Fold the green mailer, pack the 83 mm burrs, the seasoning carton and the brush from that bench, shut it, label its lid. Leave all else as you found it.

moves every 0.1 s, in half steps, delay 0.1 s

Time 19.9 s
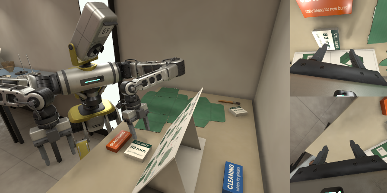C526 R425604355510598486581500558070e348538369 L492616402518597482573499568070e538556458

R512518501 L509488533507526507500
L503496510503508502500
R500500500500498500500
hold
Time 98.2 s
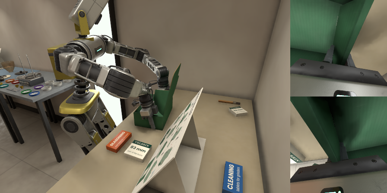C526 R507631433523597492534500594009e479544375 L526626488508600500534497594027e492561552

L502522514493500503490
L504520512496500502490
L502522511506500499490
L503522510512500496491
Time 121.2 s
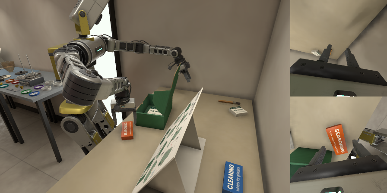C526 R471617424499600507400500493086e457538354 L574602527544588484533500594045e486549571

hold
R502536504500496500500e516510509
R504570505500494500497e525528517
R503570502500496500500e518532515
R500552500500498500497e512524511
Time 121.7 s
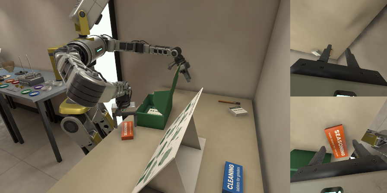C526 R471625425499600507400500491083e460541356 L574602527544588484533500594045e486549571

R500528500
R500508500500500500497
R500500500
R500500500500500500497
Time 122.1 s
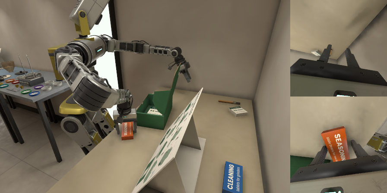C526 R471632425499600507400500490077e461544358 L574602527544588484533500594045e487549571

hold
R500500500500500500497
hold
R500500500500500500497
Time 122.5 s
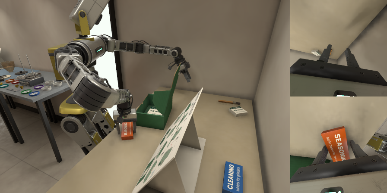C526 R471632425499600507400500490071e461544358 L574602527544588484533500594045e486549571

hold
R500500500500500500497
hold
R500500500500500500497
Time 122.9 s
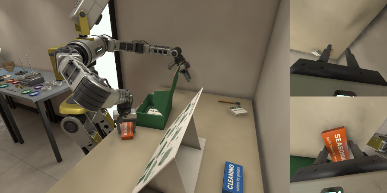C526 R471632425499600507400500490065e461544358 L574602527544588484533500594045e486549571

hold
R500500500500500500497
hold
R500500500500500500497
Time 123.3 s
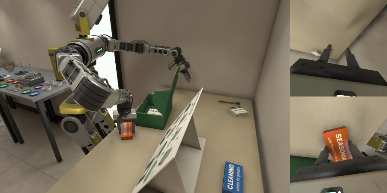C526 R471632425499600507400500490059e461544358 L574602527544588484533500594045e487549571

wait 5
R502498501
hold
hold
hold
R498460499
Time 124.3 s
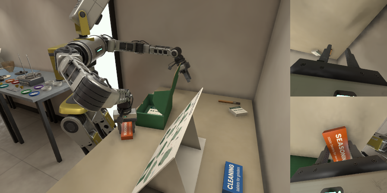C526 R471632425499600507400500490057e462544358 L574602527544588484533500594045e486549571

R498418499
R501404506500502500500
R507408515500504500500
R524416536500508500500
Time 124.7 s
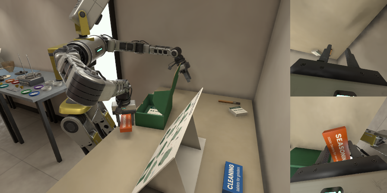C526 R471617425499600507400500491057e459538355 L574602527544588484533500594045e486549571

R539428559500512500500e562460544 Le501500498
R551444573500514500500e577464561
R559458580500518500500e578472574
R563476584500522500500
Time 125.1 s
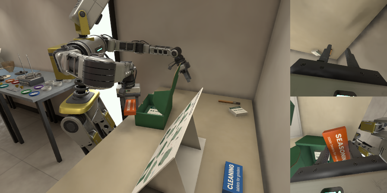C526 R479601437500600507400500499057e470529364 L574602527544588484533500594045e486549571

R568492584500522500500
R571504584502524501500
R573512581503524500500
R578530567501526498500
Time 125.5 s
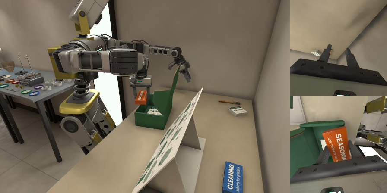C526 R494598456500600506401499516057e485528382 L574602527544588484533500594045e486549571

R576542548501528498500
R549530524501518498500
R515512506
hold
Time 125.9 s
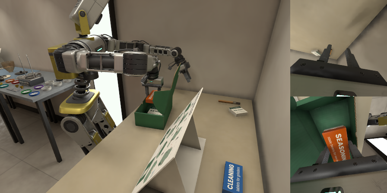C526 R508605467501600507406499534057e491534395 L574602527544588484533500594045e486549571

hold
hold
hold
R504536498e500512503
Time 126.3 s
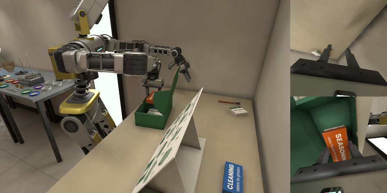C526 R508605467502600507406500534057e491534395 L574602527544588484533500594045e486549571

R507570497e501530508
R506580499e500542510
R503572500e501538513
R500552500e500528510
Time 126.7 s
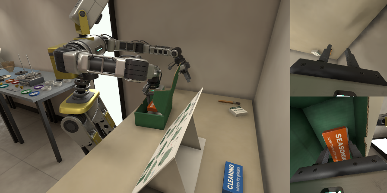C526 R509619467502600507406499534057e491540397 L574602527544588484533500594045e486549571

R500534500
R501516498
hold
hold
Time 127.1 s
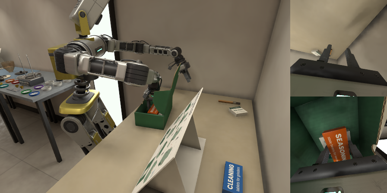C526 R509626467502600507406500534057e491544398 L574602527544588484533500594045e486549571

hold
R499500502500500500513
hold
R500500500
hold
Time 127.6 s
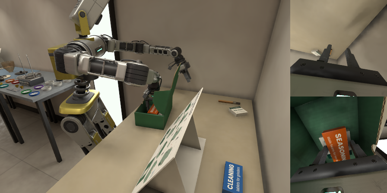C526 R509626467502600507406500534070e491544398 L574602527544588484533500594045e486549571

R500476500
R497434500
R491406499500504500500
R480400493500512500500e496442478
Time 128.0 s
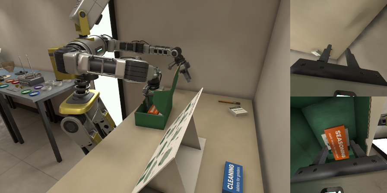C526 R509616467502600507406500534070e491541397 L574602527544588484533500594045e486549571

R461412482499526502475e489444470 Le500498500
R435434467499544502500
R427456451500558500500
R436470438500562500500
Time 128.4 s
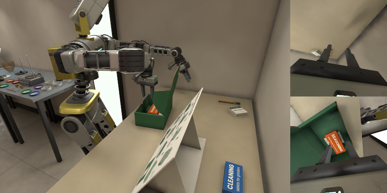C526 R498599461504600506418500557045e488530390 L574602527544588484533500594045e487549571

R447482429500562500500
R455494422500562500500
R459500415500562500500e442496425
R463500413500562500500e432496423
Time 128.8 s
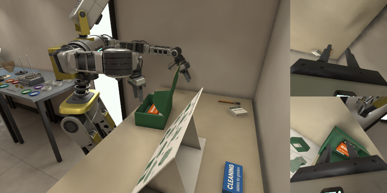C526 R487595445507600504453500588045e479527374 L574602527544588484533500594045e486549571

R473500434500546500500
R488500472500522500500
R498500496
hold
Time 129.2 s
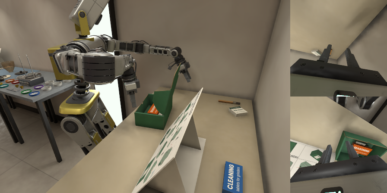C526 R482595434509600502479500598045e468527362 L574602527544588484533500594045e486549571

hold
B501500496
B505500485
B510500470
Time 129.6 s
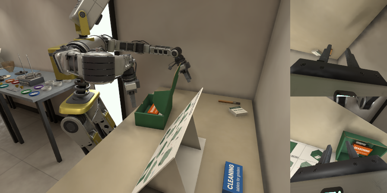C526 R482595433508600502480500598045e468527362 L574602526544588484534500594045e487549571

R502502497 L502502497 B515499455
L501500496500502500500 B519499444
R500500497 L501500496 B521499436
B522499432
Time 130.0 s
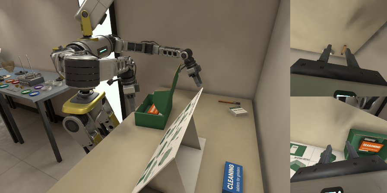C526 R482595422509600501495500600045e459527355 L587602500541588477548500588045e505549559

B522498432
B521498436
B518499445
B514500456
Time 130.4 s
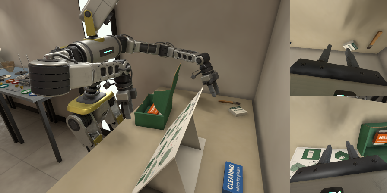C526 R479595407508600499515500599045e443527346 L598602461535588469565500576045e530549536

B510500470
L500498503 B505500486
R502500501 L499500504
hold
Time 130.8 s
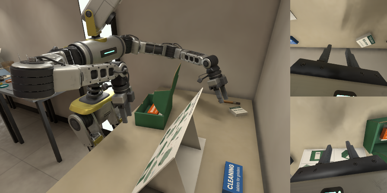C526 R478595401508600498523500597045e434527343 L600602447533589467571500571045e540549524

hold
L501500498
hold
hold
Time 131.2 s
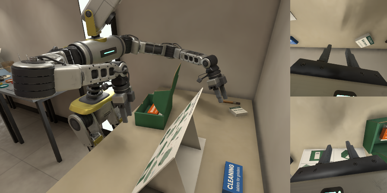C526 R478595402508600498522500597045e435527343 L600602448533588467571500571045e540549524

L524512539498490496500
L548522578496480492500
L557526593495478494500
L556526591495478494500
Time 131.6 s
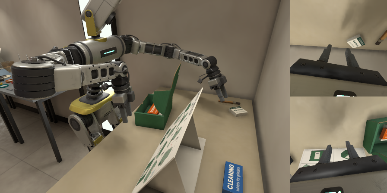C526 R478595402508600498522500597045e435527343 L607605459539586469563499577045e539550529

L556526591496478492500
L556524591494478491500e490504528
L555526592494478491500e492504521
L555526592496478492500e494508513
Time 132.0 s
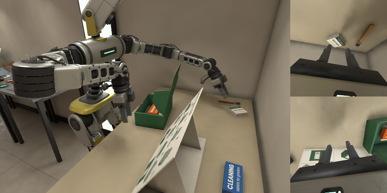C526 R478595402508600498522500597045e435527343 L619611479549583472550500587045e536552536

L556524591496478492500
L552524583496478492500
L530516551499486494500
L508504516
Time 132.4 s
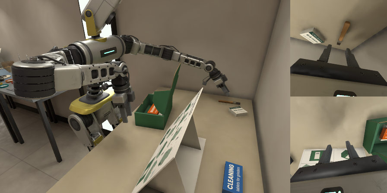C526 R478595402508600498522500597045e435527343 L631616498557579479535500594045e535555537

hold
L500500500500500500500
hold
hold
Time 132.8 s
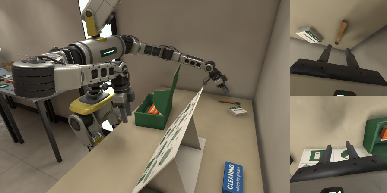C526 R478595402508600498522500597045e435527343 L631616499558579479534500594045e535555537

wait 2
L500536497500506500500
L498570496500510500497
L498572496
L501552498500502500497
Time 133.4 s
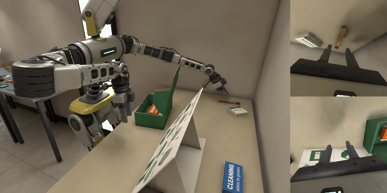C526 R478595402508600498522500597045e435527343 L631624498557579477538500592042e535559534

L500528500
L500508500500500500497
hold
L500500500500500500497
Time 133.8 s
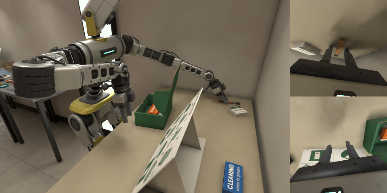C526 R478595402508600498522500597045e435527343 L631631498557579476539500592036e534563529

hold
L500500500500500500497
hold
L500500500500500500497
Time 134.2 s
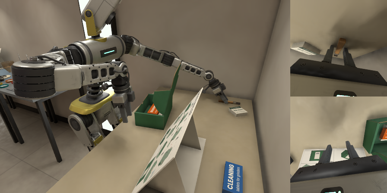C526 R478595402508600498522500597045e435527343 L631631498557579476539500592030e534563529

hold
L500500500500500500497
hold
L500500500500500500497
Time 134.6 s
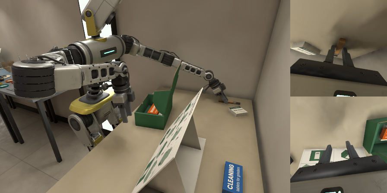C526 R478595402508600498522500597045e435527343 L631631498557579476539500592024e534563529

hold
L500500500500500500497
hold
L500500500500500500497
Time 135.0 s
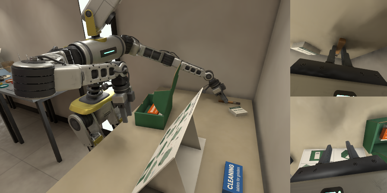C526 R478595402508600498522500597045e435527343 L631631498557579476539500592018e534563529

hold
L500500500500500500497
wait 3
L497458498
L492418494
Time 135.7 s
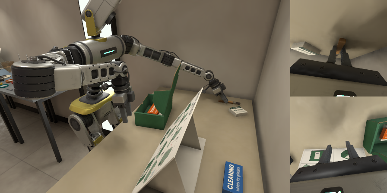C526 R478595402508600498522500597045e435527343 L631631498557579476539500592015e534563529

L481400482502502501500e501446557
L473400462500502503500
L469402447500502503500
L467402440502502504500
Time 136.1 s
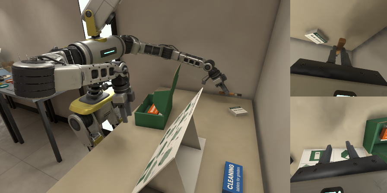C526 R478595402508600498522500597045e435527343 L627611493556579476540500592015e534553540

L465402439502502504500
L464402436502504504500
L466402437
L466402437499502504500e514462476
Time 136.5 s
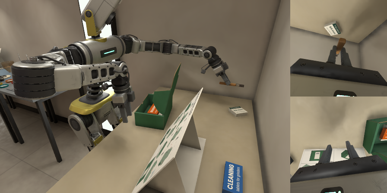C526 R478595402508600498522500597045e435527343 L619589480553581476541499591015e536545541

L466404437501502506500e515460469
L468410441502502504500e514460466
L479444463e508474479
Le502492494
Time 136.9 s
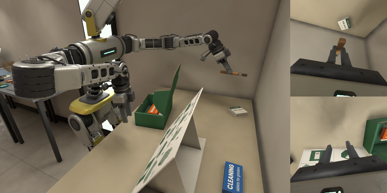C526 R478595402508600498522500597045e435527343 L612568466551583476543500590015e539537534

hold
L502502501500502500500
hold
hold
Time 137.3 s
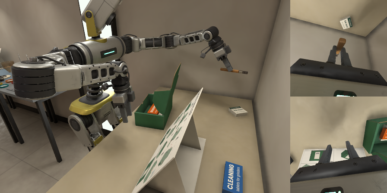C526 R478595402508600498522500597045e435527343 L611566465550583476543500590015e539535533

B499500501
B492500505
B478500512
B463499520
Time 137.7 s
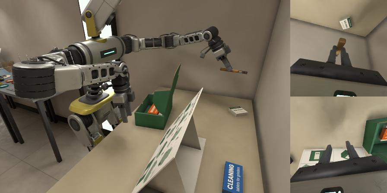C526 R477595402508600498522500598045e435527344 L611566466550583476543500590015e538536535

B452499527
L498496503 B446499531
B444498532
B447498531
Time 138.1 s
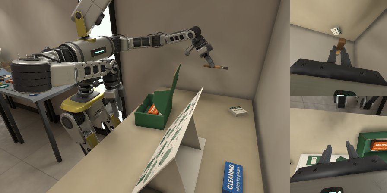C526 R465595415508600499514500599045e427527353 L592566489552583480536500593015e515536551

R500500500 L498500499 B455499526
B466499519
L504504498 B480500511
R502502497 L503502495
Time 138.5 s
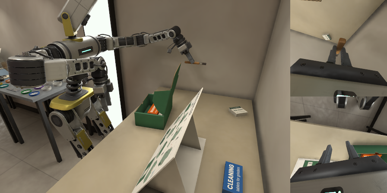C526 R450595427509600499506500600045e418527362 L571566512554583484528500596015e489536567

hold
hold
hold
L497498500
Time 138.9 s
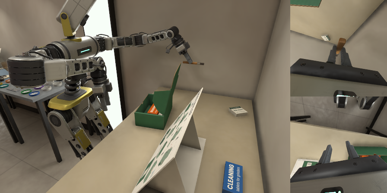C526 R450595428508600500505500600045e417527363 L570566513554583485528500596015e488536568

hold
hold
hold
L449498493503500500500
L398498485504500498500
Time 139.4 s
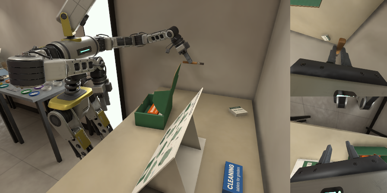C526 R449595428508600500505500600045e417527363 L570566513554583485527500596015e488536568

L379498484504500498500
L381504482506504499500
L383516479507512500500
L385528476508524503500e480500525
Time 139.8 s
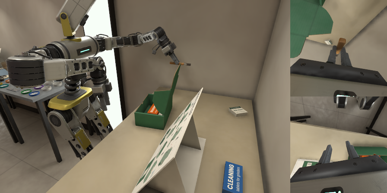C526 R449595428508600500505500600045e417527363 L546566509555582487529496596015e482536578

L393540471508534506500e482502522
L405546465505542506500e485508518
L427548461504548505500
L452546461500550503500
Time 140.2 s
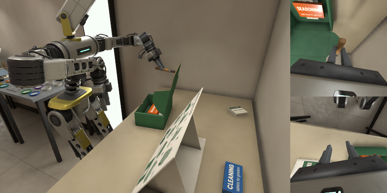C526 R449595428508600500505500600045e417527363 L522574503549584479551492586015e478537583

L470542459496550502500
L480540459495550504500
L489538460495550504500
L493538461493550503500
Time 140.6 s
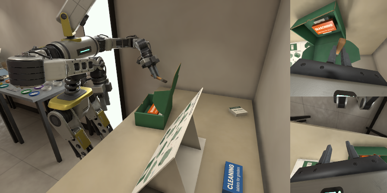C526 R449595428509600500505500600045e417527363 L514583494536585461579494560015e476541585

L493538461493550503500
L492536463494550501500
L492536463494550501500
L493538465493550503500
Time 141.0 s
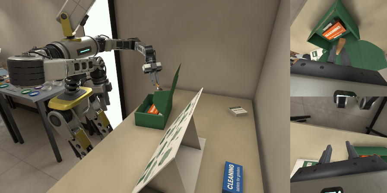C526 R449595428509600500505500600045e417527363 L513592485516583447596498526015e478545581

L493538465493550503500e520520465
L493536465494550501500e522520459
L490536466493550500500e522528452
L492534470493546500500e519528452
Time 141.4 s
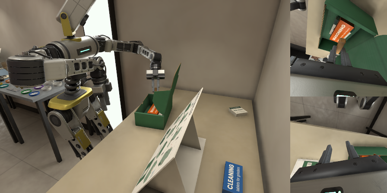C526 R449595428509600500505500600045e417527363 L511600477493581441599500488015e483550573

L495522482497528500500
L499506494498510499500
hold
hold
